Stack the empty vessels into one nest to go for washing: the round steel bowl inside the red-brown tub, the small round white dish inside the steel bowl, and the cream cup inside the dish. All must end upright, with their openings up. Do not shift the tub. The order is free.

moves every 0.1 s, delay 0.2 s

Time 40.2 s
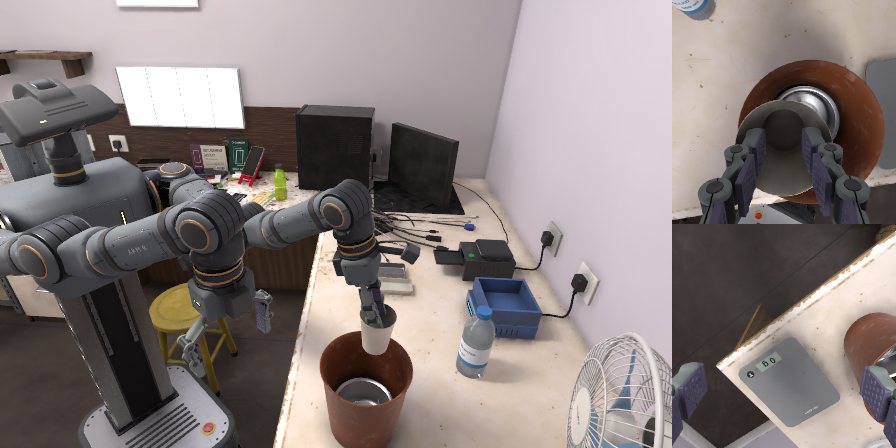C530 R460619352499600500568500573106e387589378 L517627379526596494476501403034e449609431

hold
hold
hold
hold
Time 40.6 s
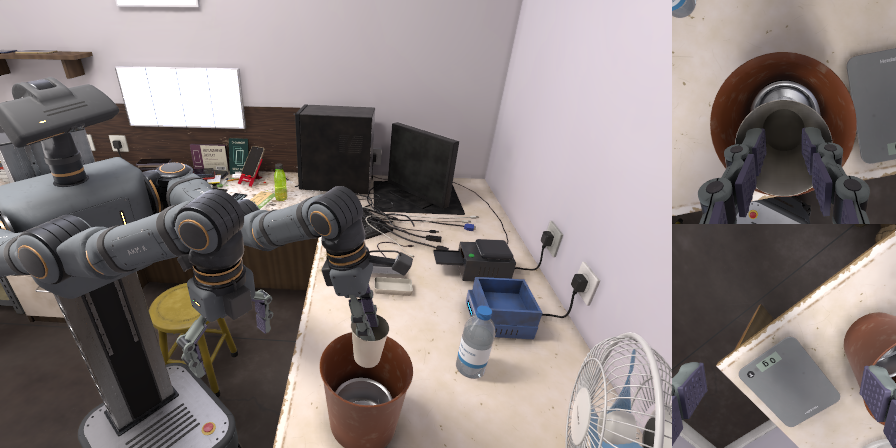C530 R460619352500600500568500573106e387589378 L514627373526596494475500403034e446607429

hold
hold
L498499502
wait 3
L497511501
L497524501
L497540500
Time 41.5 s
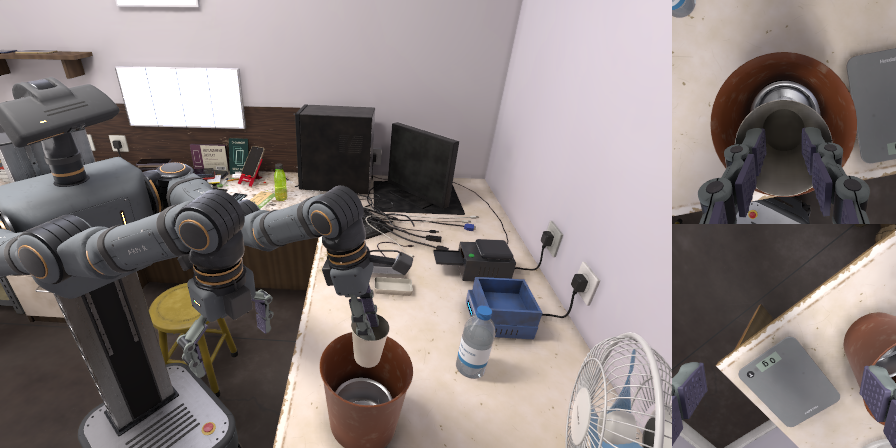C530 R460619352500600500568500573106e387589378 L514627373526596493475500403034e447607429

L497548500
L497553500
L497554501
L498554501
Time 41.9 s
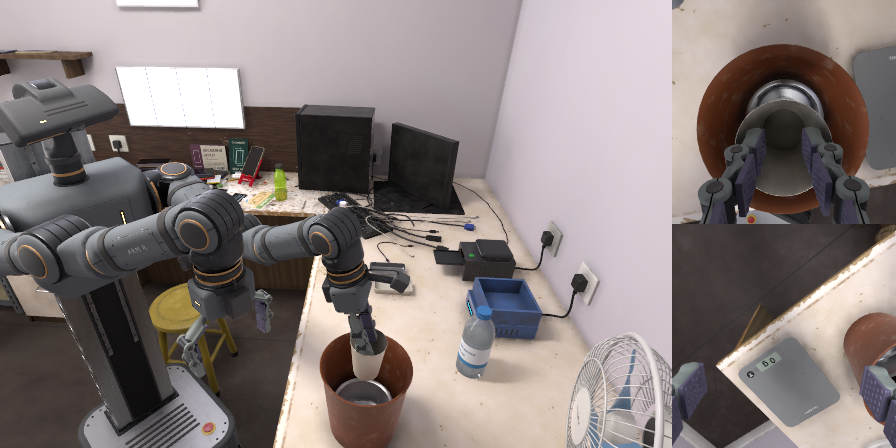C530 R460619352500600500568500573106e387589378 L514639373526596493475500403034e446617429

L498554501
L498550501
L498545501
L498533501
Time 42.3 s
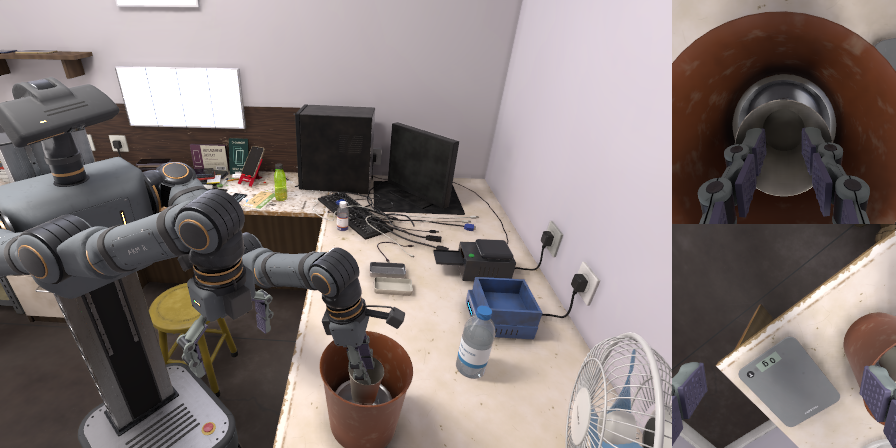C530 R460619352500600500568500573106e387589378 L514658373526596493475500403034e444630431

L498523501
L498514501
L498509501
hold
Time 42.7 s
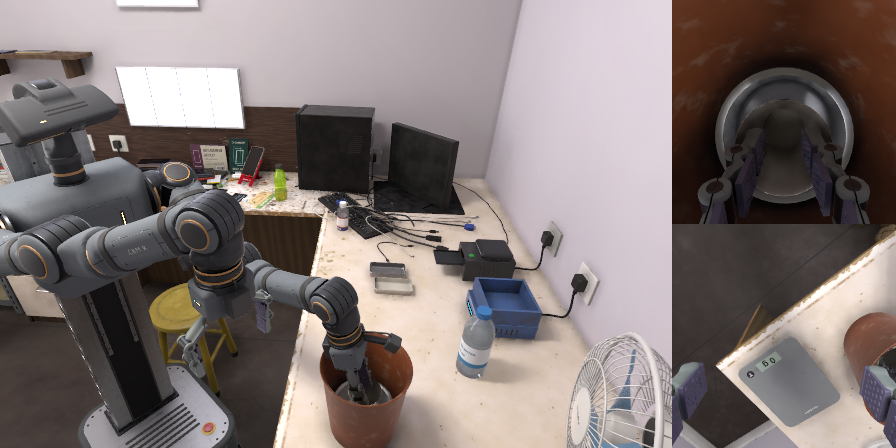C530 R460619352499600500568500573106e387589378 L514672373526596493475500403034e442637432

hold
L499500500
hold
hold
